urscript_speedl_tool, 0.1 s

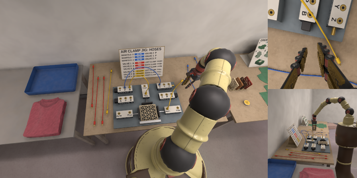R 459 971 612, -17 98 -6, -34 0 94, 28. Base. Camera 1108, 0 86 51, 100 0 0

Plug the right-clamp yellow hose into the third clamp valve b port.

speedl(in_tool([-0.149, 0.138, -0.011, 0.06, -0.64, -1.08]), a=5)
rq_move(201)
set_base([0.000, 0.000, 0.00])
